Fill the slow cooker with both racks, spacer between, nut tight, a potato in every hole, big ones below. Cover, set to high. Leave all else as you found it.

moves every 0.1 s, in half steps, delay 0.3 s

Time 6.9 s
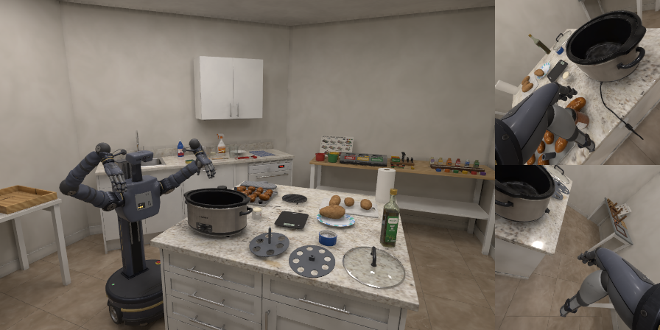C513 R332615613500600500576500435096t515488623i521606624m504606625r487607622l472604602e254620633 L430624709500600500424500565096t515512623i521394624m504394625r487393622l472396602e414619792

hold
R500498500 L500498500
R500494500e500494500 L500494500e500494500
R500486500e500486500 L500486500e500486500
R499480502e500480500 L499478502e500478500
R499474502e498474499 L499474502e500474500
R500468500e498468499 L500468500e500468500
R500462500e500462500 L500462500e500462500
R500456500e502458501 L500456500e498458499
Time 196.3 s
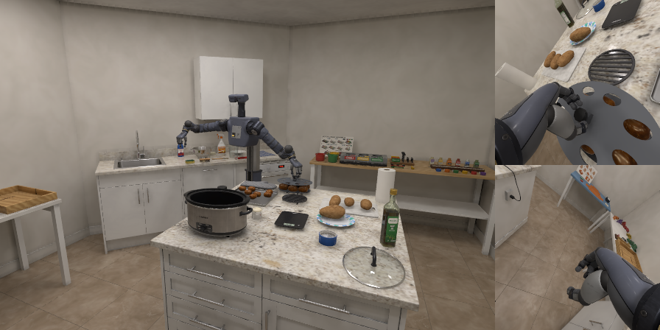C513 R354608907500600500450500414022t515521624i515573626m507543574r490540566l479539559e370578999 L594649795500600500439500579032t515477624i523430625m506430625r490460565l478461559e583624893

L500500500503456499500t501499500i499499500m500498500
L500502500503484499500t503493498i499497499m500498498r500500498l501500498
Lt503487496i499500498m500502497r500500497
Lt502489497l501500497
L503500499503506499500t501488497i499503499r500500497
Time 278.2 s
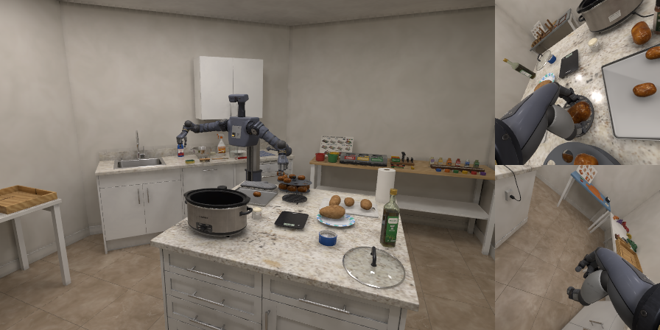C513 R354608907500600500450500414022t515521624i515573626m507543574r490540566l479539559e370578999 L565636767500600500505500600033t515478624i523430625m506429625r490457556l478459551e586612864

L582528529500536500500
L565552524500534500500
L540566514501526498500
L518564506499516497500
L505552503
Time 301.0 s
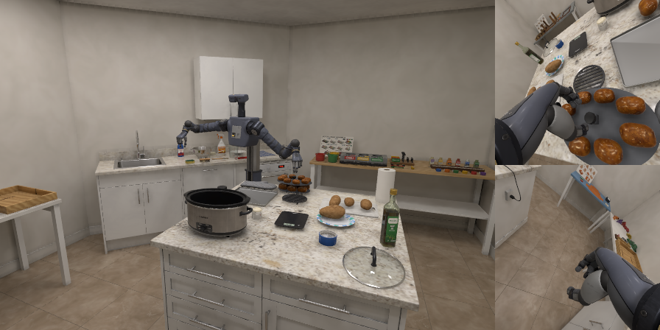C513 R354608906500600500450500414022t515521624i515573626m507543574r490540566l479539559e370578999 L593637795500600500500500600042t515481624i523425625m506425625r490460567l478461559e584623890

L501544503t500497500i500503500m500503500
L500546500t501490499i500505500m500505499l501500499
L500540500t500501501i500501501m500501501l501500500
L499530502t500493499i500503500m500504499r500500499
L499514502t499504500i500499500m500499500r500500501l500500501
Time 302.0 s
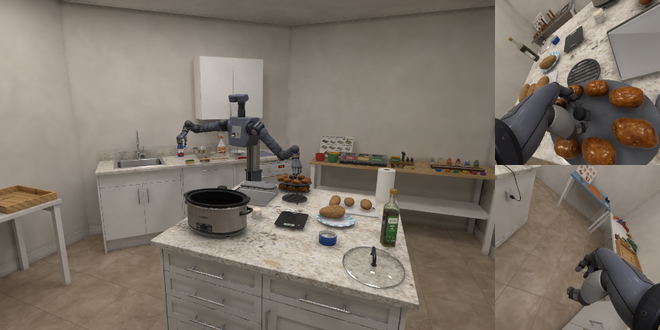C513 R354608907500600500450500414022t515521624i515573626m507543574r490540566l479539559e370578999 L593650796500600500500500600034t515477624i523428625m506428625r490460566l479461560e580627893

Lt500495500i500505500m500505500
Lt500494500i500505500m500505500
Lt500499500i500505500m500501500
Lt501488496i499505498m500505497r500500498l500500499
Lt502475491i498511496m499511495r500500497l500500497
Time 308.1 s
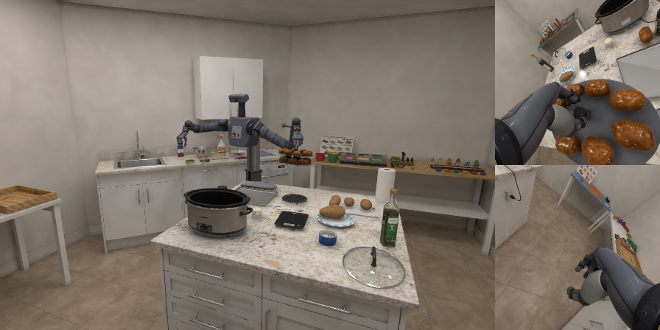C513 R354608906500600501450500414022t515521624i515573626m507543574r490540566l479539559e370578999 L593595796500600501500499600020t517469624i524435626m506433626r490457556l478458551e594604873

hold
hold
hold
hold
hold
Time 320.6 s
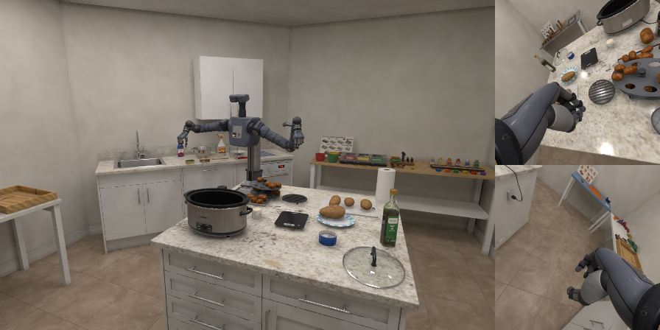C513 R356608907500600500450500413022t515521624i515573626m507543574r490540566l479539559e371578999 L595593798500600499500501600000t515454620i525446626m504451625r490458560l478460555e596604874

L487514499496510502500e503504515
L472530496494520506500e503510532
L460550493492532509500t497511502i500503500m500497501r500501506l501501505e491528532
L448564491489544512500t497509502
L440574488485550514500t498508502r500501505
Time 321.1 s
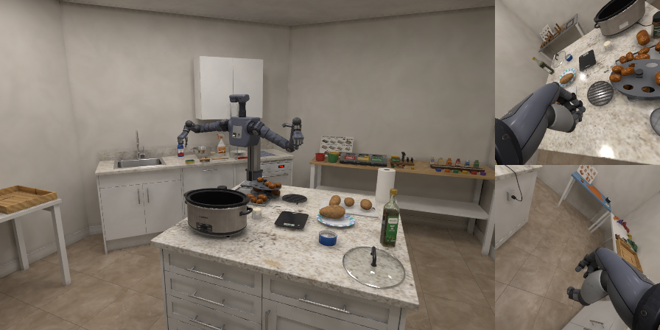C513 R356608907500600500450500413022t515521624i515573626m507543574r490540566l479539559e371578999 L593595797499600498505502600000t515454621i524447625m504451625r490458560l478460555e597605875

L436576486485550514500t500504501m501500500
L435576488487552515500t501502501
L435574488488554514500i500494500m501494500
L434568487487554511500t501500501m501494500
L430560485490556506500t501503501i500490501m501492500
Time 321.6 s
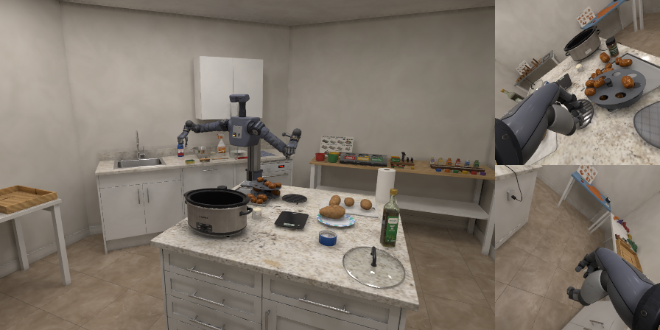C513 R356608907500600500450500413022t515521624i515573626m507543574r490540566l479539559e372578999 L577613794485598490545516588000t513464623i524450625m505448626r490460566l479461559e591616882

L428550484493558500500i500494500m501495500
L428540484493558496500t501504500i500495500m500495500
L428528484494558490500t500506500i500494500m500493500
L428518484495558485500t501503500i500496500m500497499
L430510485497556482500t501509501i500490500m500491500
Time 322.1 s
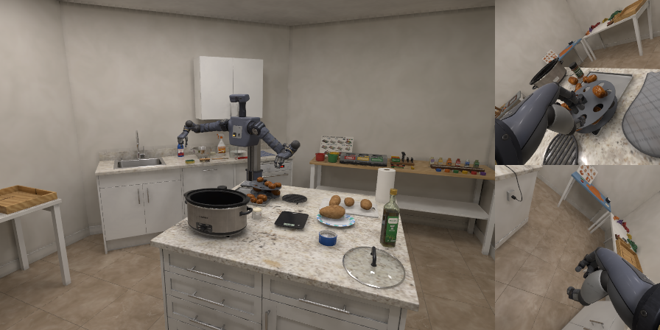C513 R356608907500600500450500413022t515521624i515573626m507543574r490540566l479539559e372578999 L558630791474596493582525551012t514467624i524440626m506440626r490460566l479461559e585621876

L429506487498556480500t501503501i500496500m500497500
L431504488496556479500t500511500i500489500m500489500
L434506487495556481500t500502500i500498500m500498500
L440508488497554485500t500510500i500491500m500491500
L452512491497552489500t500508500i500493500m500493500
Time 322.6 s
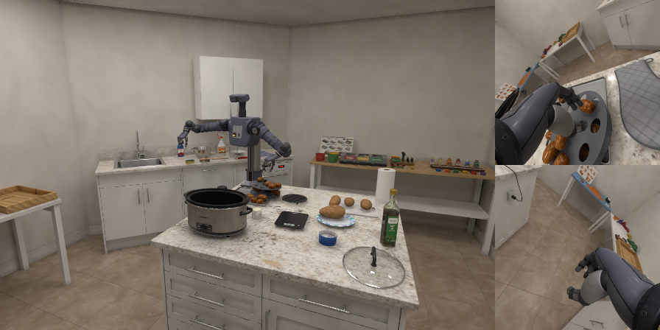C513 R356608907500600500450500413022t515521624i515573626m507543574r490540566l479539559e372578999 L539634787489599500599511499028t515475625i524431626m506431626r490460566l479461559e583612858

L469512494499542495500
L483510497499528497500
L491504499500514500500
L497500501
hold
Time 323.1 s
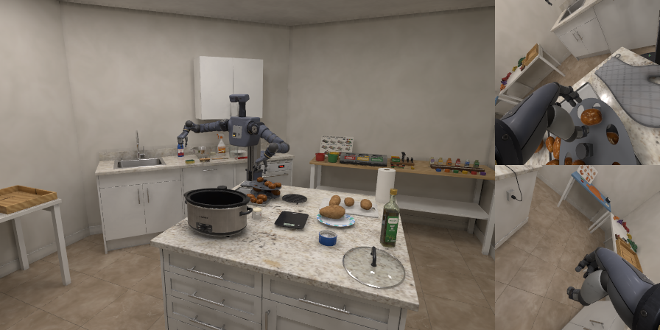C513 R356608907500600500450500413022t515521624i515573626m507543574r490540566l479539559e372578999 L527637784500600500589500455050t515486625i524421626m506421625r490460566l479461559e578600841

hold
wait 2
L501502498
L502504497
hold
hold
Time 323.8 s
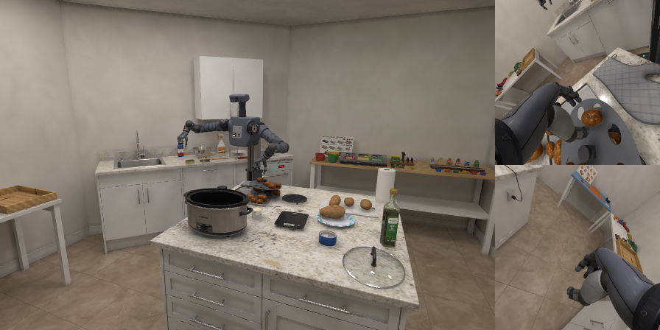C513 R356608907500600500450500413022t515521624i515573626m507543574r490540566l479539559e372578999 L526637784500600500588500452051t515486625i524420626m506420625r490460566l479461559e576600839

hold
L501518503500504500500
L500538504
L500550504499504502500
L499552502
L499546502
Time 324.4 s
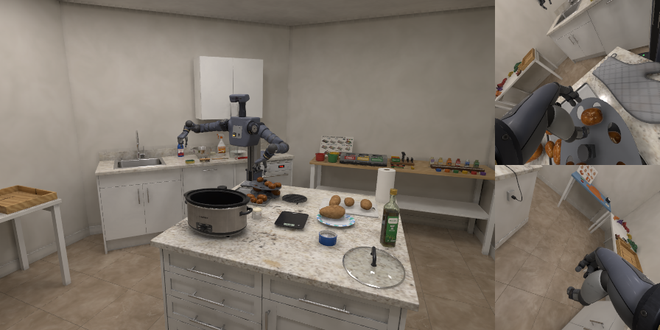C513 R356608907500600500450500413022t515521624i515573626m507543574r490540566l479539559e372578999 L526639784500600500587500451051t515486625i524420626m506420625r490460566l479461559e576600839

L500534500
L499520502
hold
hold
Lt500495500i499505500m500504500
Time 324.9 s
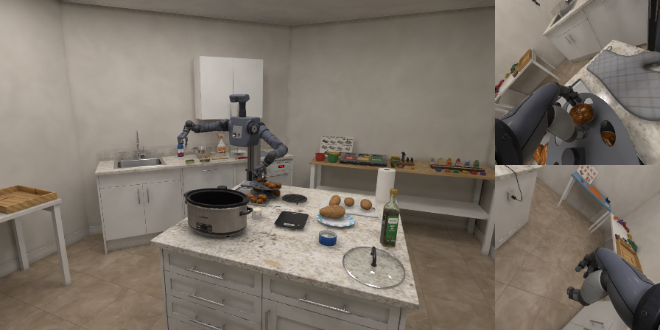C513 R356608907500600500450500413022t515521624i515573626m507543574r490540566l479539559e372578999 L526652784499600500586501449051t515486625i524420626m506420625r490460566l479461559e574605841

Lt500487500i499512500m500512500
Lt500487500i500512500m500512500
Lt500488500m500511500
Lt500497499i500502499m500502499
Lt501490498i499504499m500504498r500500498l500500499
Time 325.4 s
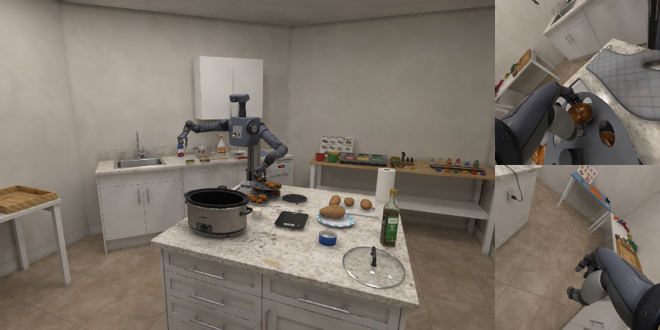C513 R356608907500600500450500413022t515521624i515573626m507543574r490540566l479539559e372578999 L526653785499600500586500449037t515479625i523428626m506427626r490460566l479461559e574606841

Lt501484496i499507498m500507497r500500497l500500497
Lt502481495i499508498m500508497
L500498500t501481495i499510498m500510497r500500497
L500486500r500500497l501499498
L500474500i499511498l501499498
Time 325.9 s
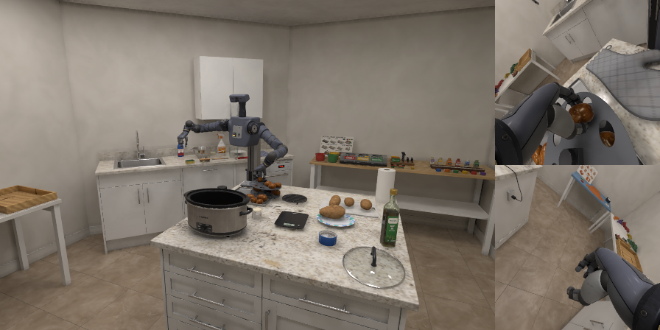C513 R356608907500600500450500413022t515521624i515573626m507543574r490540566l479539559e372578999 L526653785499600500586500449033t515478625i524430626m506429626r490460564l479461558e574606841

L502462501r500500497l501499498
L500454500r500500497l500500498
L500460500
L500472500i498510498r500499497l500500498e507484495
L500486500
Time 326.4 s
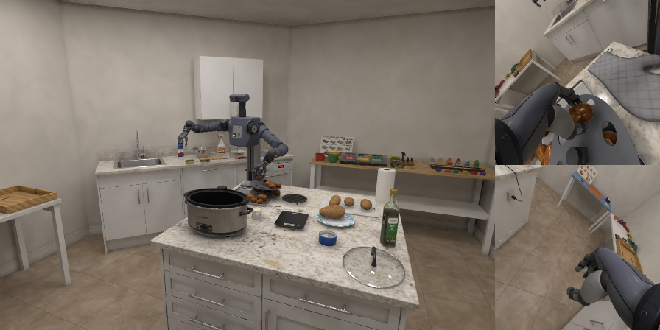C513 R356608907500600500450500413022t515521624i515573626m507543574r490540566l479539559e372578999 L526646784499600500586500449033t515477624i524431626m507429625r490460560l479460555e575604841

hold
Lr499499499l500499499
hold
L499498502500498500500
L499490502500486500500r500499499l500499499
L500486504500472500500
